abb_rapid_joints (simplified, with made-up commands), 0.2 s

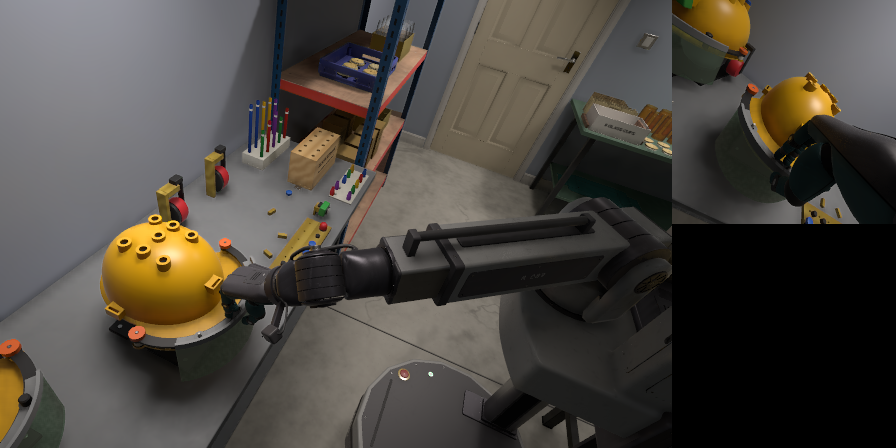R joints -37 86 62 -34 -57 52, 615 324 186, 11 -4 -99, 99 -8 11, 17, tips 15 32 122, 24 63 123, 6 64 123, -8 32 78, -18 32 70. Torso joints 689. Base. Camera 395 671 782, 18 -74 -65, -91 -38 18
MoveAbsJ [-36.9,86.2,61.5,-34.5,-56.8,52.4], v10, fine, tool0;
g_MoveTo 16.9;
Set_thumb [15.0,31.9,121.7];
Set_index [23.6,63.2,123.0];
Set_middle [6.1,64.4,122.9];
Set_ring [-8.3,31.7,77.9];
Set_little [-17.8,31.9,69.9];
Set_torso [688.8];
Set_base [0.0,0.0,0.0];

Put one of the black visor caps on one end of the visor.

MoveAbsJ [-36.8,86.7,61.2,-34.3,-57.2,52.0], v30, fine, tool0;
g_MoveTo 21.6;
Set_thumb [15.0,29.8,121.6];
Set_index [23.6,66.2,123.0];
Set_middle [6.1,66.4,122.9];
Set_ring [-8.3,31.1,76.8];
Set_little [-17.6,32.5,71.1];
Set_base [-0.1,-0.2,0.0];
